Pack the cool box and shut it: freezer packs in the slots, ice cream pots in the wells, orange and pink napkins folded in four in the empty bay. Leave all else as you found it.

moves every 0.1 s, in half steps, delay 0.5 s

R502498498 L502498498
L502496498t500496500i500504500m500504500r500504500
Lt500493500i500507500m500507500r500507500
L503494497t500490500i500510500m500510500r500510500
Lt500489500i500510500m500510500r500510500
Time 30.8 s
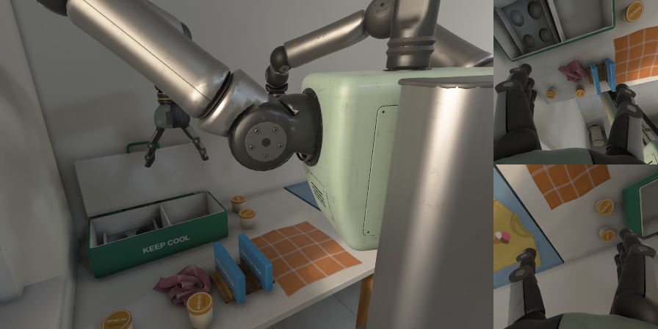C520 R524569486500600500401500488126t500425645i523574647m500574647r477574647e586477437 L450560431500600500599500511126t500576645i523426647m500426647r477426647e439471358

Lt500491500i500511500m500511500r500511500
Lt500492500i500511500m500511500r500511500
Lt500494500i500511500m500511500r500511500
Lt500494500i500511500m500511500r500511500
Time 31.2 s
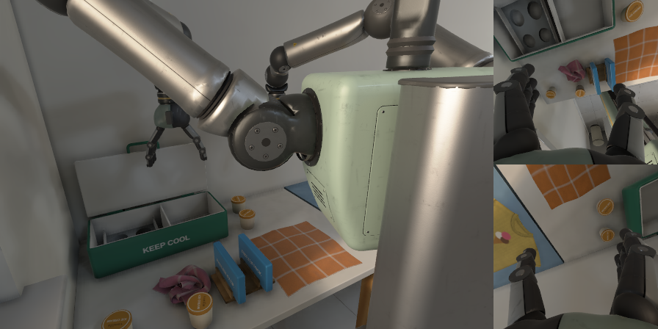C520 R523569486500600500401500488126t500425645i523574647m500574647r477574647e586477437 L450560431500600500599500511121t500571645i523432647m500432647r477432647e440471358

Lt500493500i500511500m500511500r500511500
L505496497t500492499i500511500m500511500r500511500
Lt500491499i500511500m500511500r500511500
Lt500491500i500512500m500512500r500512500
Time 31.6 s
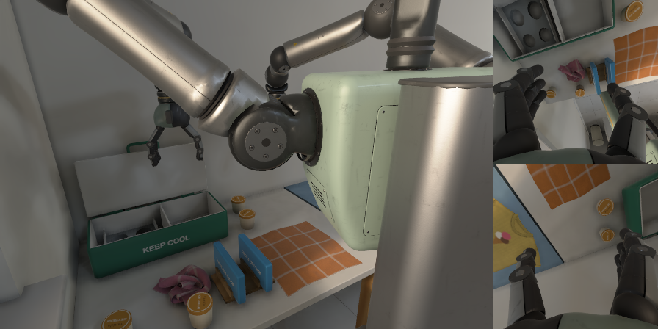C520 R524569486500600500401500488126t500425645i523574647m500574647r477574647e586477437 L450559431500600500599500511097t500560646i523445647m500445647r477445647e440471358

Lt500490500i500512500m500512500r500512500
Lt500490500i500505500m500505500r500505500
Lt500490500i500505500m500505500r500505500
R503496497 L503496497t500490500
